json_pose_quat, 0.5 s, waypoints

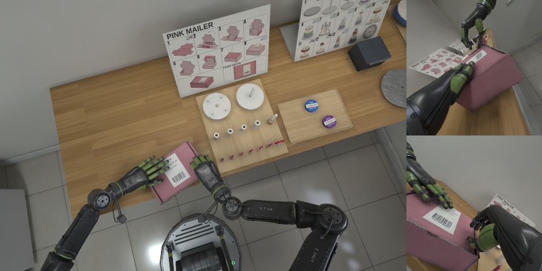R 487 -141 98, 51 17 -84, 81 24 54, 22, tips 14 25 125, 21 62 125, 4 63 125, -13 63 121, -27 65 109. L 506 49 24, 12 -36 -92, -25 89 -38, 30, tips 55 -104 74, 27 -143 97, 4 -154 102, -18 -145 98, -40 -123 85. Base. Camera 386 -141 1050, 22 -6 -97, -30 -95 0
{"right": {"position": [0.487, -0.141, 0.098], "rotation": [0.162, 0.570, 0.772, 0.230], "gripper": 0.022, "thumb": [0.014, 0.025, 0.125], "index": [0.021, 0.062, 0.125], "middle": [0.004, 0.063, 0.125], "ring": [-0.013, 0.063, 0.121], "little": [-0.027, 0.065, 0.109]}, "left": {"position": [0.506, 0.049, 0.024], "rotation": [0.034, -0.136, 0.972, -0.191], "gripper": 0.030, "thumb": [0.055, -0.104, 0.074], "index": [0.027, -0.143, 0.097], "middle": [0.004, -0.154, 0.102], "ring": [-0.018, -0.145, 0.098], "little": [-0.040, -0.123, 0.085]}, "base": [0.000, 0.000, 0.000]}

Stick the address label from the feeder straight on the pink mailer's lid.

{"right": {"position": [0.504, -0.138, 0.086], "rotation": [0.177, 0.620, 0.733, 0.216], "gripper": 0.030, "thumb": [0.016, 0.018, 0.127], "index": [0.021, 0.063, 0.125], "ring": [-0.013, 0.064, 0.121], "little": [-0.028, 0.065, 0.109]}, "left": {"position": [0.549, 0.052, 0.018], "rotation": [0.017, -0.082, 0.981, -0.177], "gripper": 0.027, "index": [0.027, -0.142, 0.099], "middle": [0.002, -0.148, 0.107], "ring": [-0.019, -0.143, 0.100], "little": [-0.040, -0.123, 0.084]}}
